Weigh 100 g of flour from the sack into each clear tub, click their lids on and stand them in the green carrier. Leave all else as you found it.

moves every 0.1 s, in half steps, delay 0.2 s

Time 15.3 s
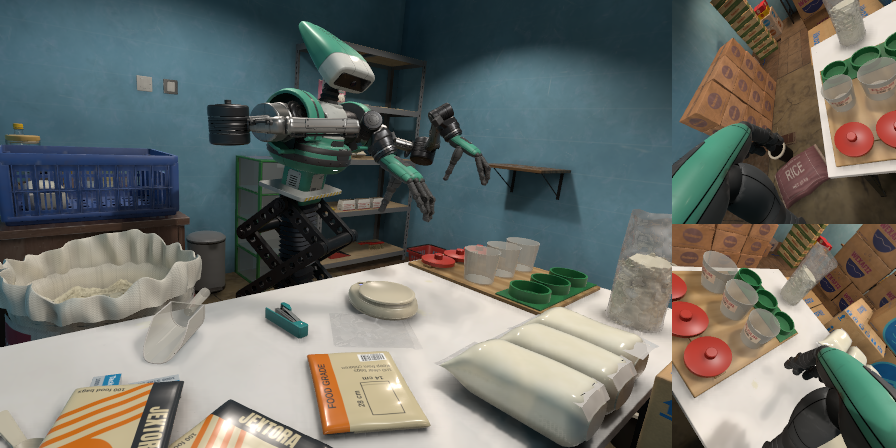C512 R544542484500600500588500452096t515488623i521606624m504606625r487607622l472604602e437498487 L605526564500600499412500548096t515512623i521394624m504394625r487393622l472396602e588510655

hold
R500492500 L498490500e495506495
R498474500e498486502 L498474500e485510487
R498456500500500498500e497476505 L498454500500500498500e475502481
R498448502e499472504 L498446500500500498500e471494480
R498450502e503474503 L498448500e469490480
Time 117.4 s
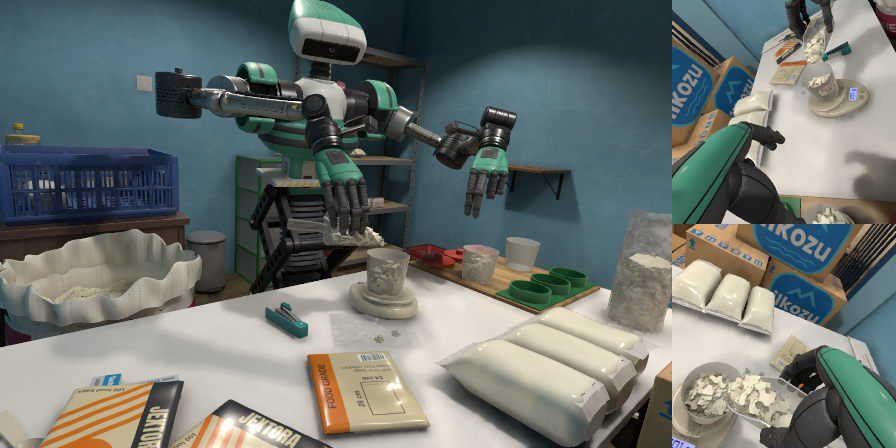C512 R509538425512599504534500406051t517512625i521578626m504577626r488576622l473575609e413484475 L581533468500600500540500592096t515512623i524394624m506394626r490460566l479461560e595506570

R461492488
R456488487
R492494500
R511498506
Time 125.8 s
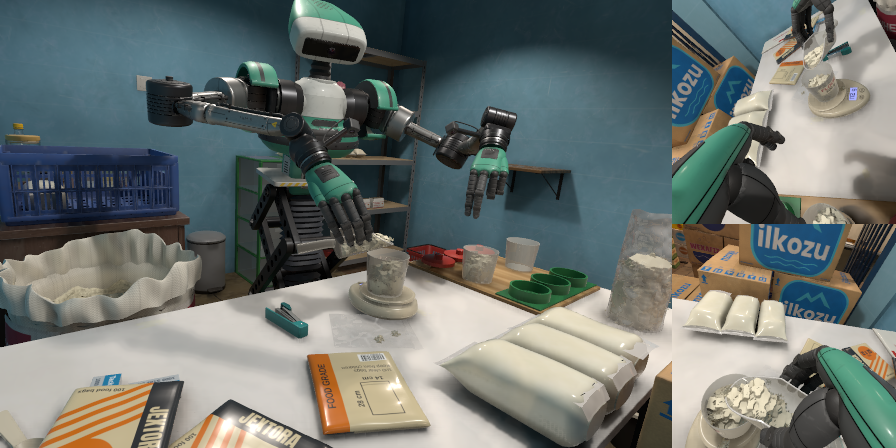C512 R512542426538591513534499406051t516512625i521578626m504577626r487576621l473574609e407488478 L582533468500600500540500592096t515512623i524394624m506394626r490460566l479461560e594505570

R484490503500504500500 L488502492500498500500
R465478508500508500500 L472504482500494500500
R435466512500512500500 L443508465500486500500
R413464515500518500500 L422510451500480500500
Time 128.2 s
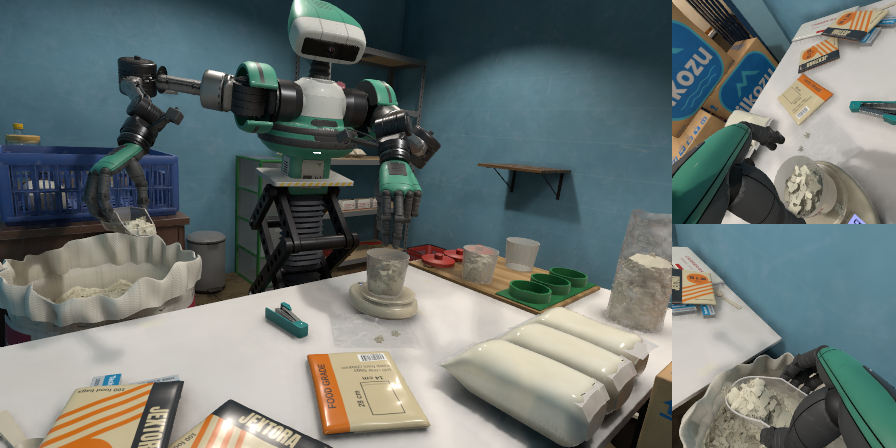C512 R400542435522597488450501414051t516512625i521578626m504577626r487576621l473574609e363471534 L528542432500600500495500600096t515512623i524394624m506394626r490460566l479461560e559504535

R426504506501518506500
R452502504501512504500
R478500503m501480494r500494499l499498500
hold
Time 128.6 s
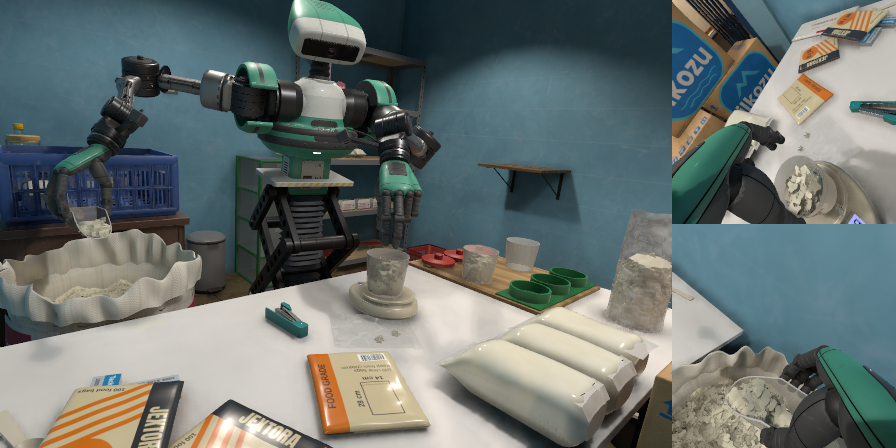C512 R381544437517598487437500422051t516512625i521578626m504577626r487576621l473574609e363469540 L528542432500600500495500600096t515512623i524394624m506394626r490460566l479461560e559504535

hold
hold
hold
hold
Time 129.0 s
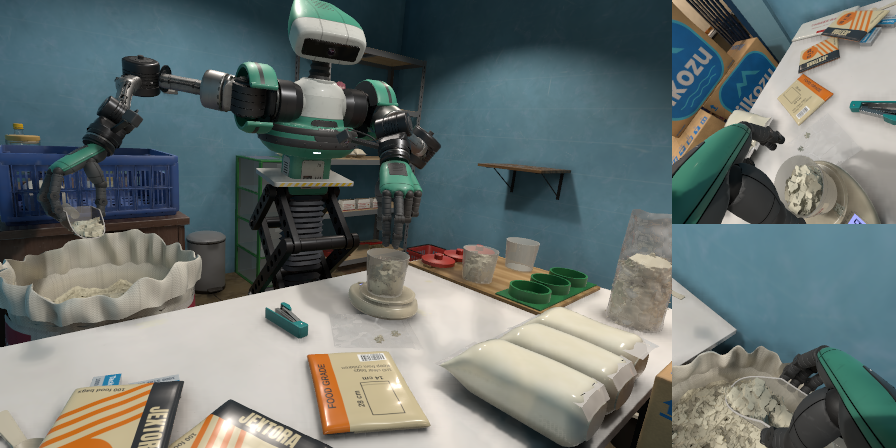C512 R380544437516598487437500422051t516512625i521578626m504577626r487576622l472575609e363469540 L528542432500600500495500600096t515512623i524394624m506394626r490460566l479461560e559504535

R502498500
hold
R502498500
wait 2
R498506502503500503500 L504510499t500499501i500504502
R497514503508502509500l500497500 L507524496t500494502i500506502m500503500r500500499l500500499
R493530504518504517500 L511540496t500498501i500503501m500502500r499500500l501500500
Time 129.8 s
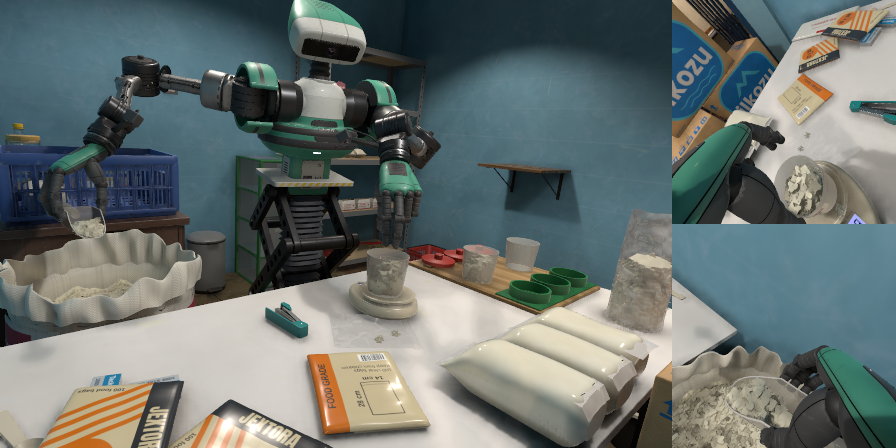C512 R380544437516598487437500422051t516512625i521578626m504577626r487576622l472575609e363469540 L528542432500600500495500600096t515512623i524394624m506394626r490460566l479461560e559505535

R489542504523506522500 L511548496t500497501i500501500m500503500r499500500
R487552505526506525500 L507550496t500494501i500501500m500504500r500500499l500500499
R485554505529506529500 L502542498t500497500i500500499r501500500l500499500
R485554505529506529500 L498528500t500498501i500495499m500501500
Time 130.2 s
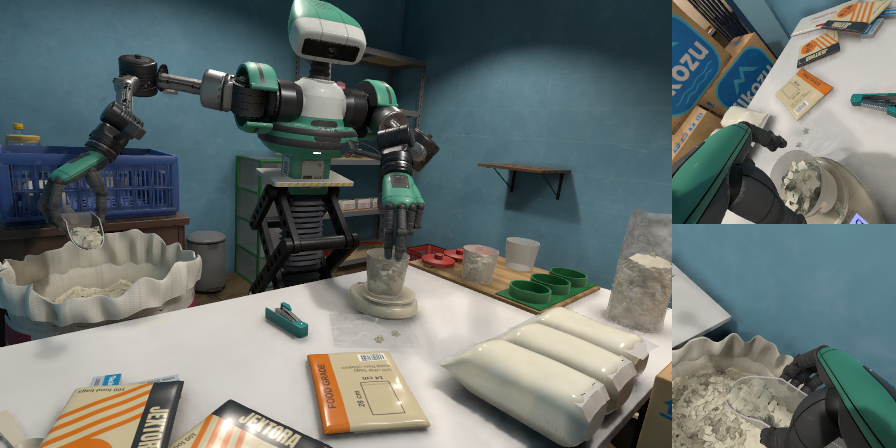C512 R378551438504600499435502424051t516512625i521578626m504577626r487576622l472574609e364470531 L530551431500600500495500600094t515508624i523402627m506397626r490460566l479461559e557508535

R487554507529506529500 L498520502t500496501i500496499m500501500r500500499l500500499
R487556507529508529500 Lt500493501i500498499m500502500r500500497l500500497
R487556507529508529500 Lt500494501m500501500
R485558505529506529500 L502504500t500494501m500501500r500500497l501500498
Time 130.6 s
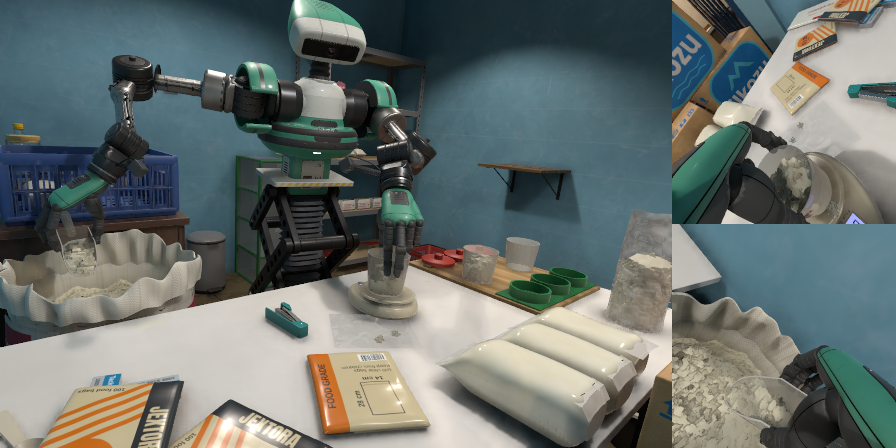C512 R374561440487598516432503427051t516512625i521578626m504577626r487576622l472574609e367473520 L530556431500600500495500600091t515506625i523401627m506399626r490460565l479460559e557509536

R487560505528506527500 Lt500494501i500502500m500501500r500500497l501499498
R492572502521504522500 Lt500493501i500503501m500503500l501499498
R499584496513504514500 Lt501492501i500504500m500504500r500500497l500500498
R506592491503502503500 Ll500500498
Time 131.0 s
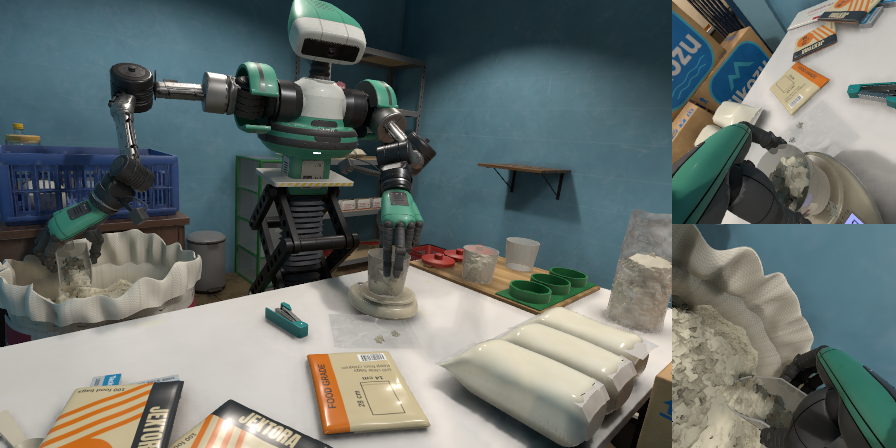C512 R371572442469588536427503431051t516512625i521578626m504577626r487576622l472574609e373481506 L530556431500600500495500600086t515502625i523402627m506401626r491460561l479460556e556509536

R513588485493500495500 L502500500t501493500i500504500m500503500r500499498l500500498
R518560480483498485500 L502486500t500494500i500504500m500503500r499499498l500499498
R521530475473500479500 L500466500t500495500i500505500m500503500
R521514475468500474500 L500436502t500495500i500505500m500503500r499499499l500499499
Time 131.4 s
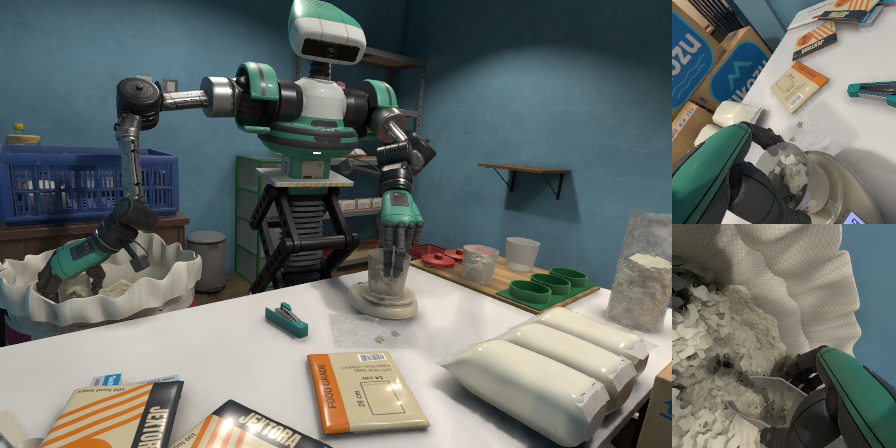C512 R371590440466585541426503433051t516512625i521578626m504577626r487576622l472574609e382490496 L530556431500600500495500600077t516497626i523405627m506405626r491460558l479460553e556509536

R522512477467500472500 L501414504t500494500i500505500m500504500r500499499l500499499
R519510475467500472500 L512410510500498498500t500493500r500499499e526466497
R523512475468500474500l501497500 L529422520500492498500m500504500r500499499
R523512473468500474500 L555450539500484500500t500492500i499505500m500504500r500498499
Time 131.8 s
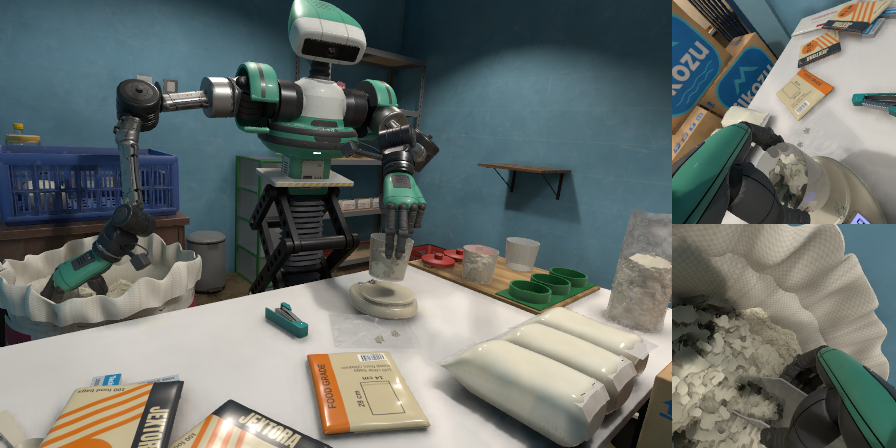C512 R376596435481596523427502432051t516512625i521578626m504577626r487576622l472574609e380490498 L530545431500600500495500600072t516495625i523408626m506407626r490459557l478458551e558506535

R527514472467498472500 L575476553500478502500
R518506478467500472500t506557477i499469491m501481494l501498500 L591494562502474502500m500505500
R510494488470500474500 L596500565502474500500
R497476503470500476500 L596500567502472500500e567512563
